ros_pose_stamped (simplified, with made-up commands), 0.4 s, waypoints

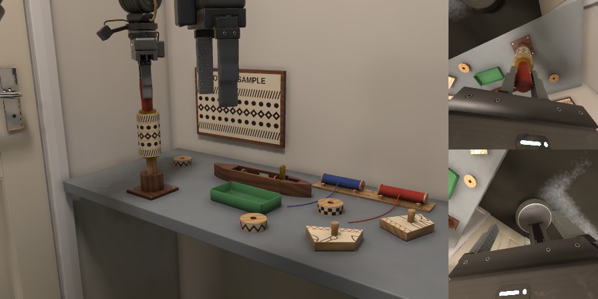R 453 61 300, 0 0 -100, 0 -100 0, 110. L 402 554 241, 0 0 -100, -4 100 0, 29. Base. Camera 330 -474 366, 23 94 -25, 97 -24 -2
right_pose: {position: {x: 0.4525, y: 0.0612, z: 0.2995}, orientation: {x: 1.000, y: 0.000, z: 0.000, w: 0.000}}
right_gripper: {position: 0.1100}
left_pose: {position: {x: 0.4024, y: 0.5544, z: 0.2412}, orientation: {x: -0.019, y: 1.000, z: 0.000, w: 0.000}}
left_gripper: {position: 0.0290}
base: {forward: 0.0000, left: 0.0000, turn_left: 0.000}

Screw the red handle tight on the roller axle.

right_pose: {position: {x: 0.4525, y: 0.0613, z: 0.2996}, orientation: {x: 1.000, y: 0.000, z: 0.000, w: 0.000}}
left_pose: {position: {x: 0.4022, y: 0.5541, z: 0.2410}, orientation: {x: 0.280, y: 0.960, z: -0.002, w: 0.000}}
left_gripper: {position: 0.0003}
